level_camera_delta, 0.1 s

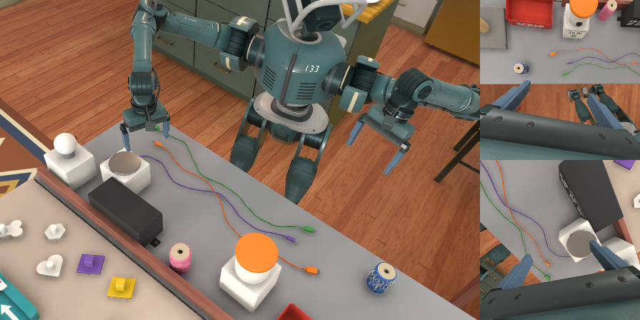R -176 873 861, 0 100 1, -84 1 -54, 110. L 417 716 717, -21 96 -17, -66 -1 75, 110. Base. Camera 1097, 8 73 68, 99 -12 0

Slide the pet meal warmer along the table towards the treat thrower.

R451531507500537501500 L500500500 B500500500
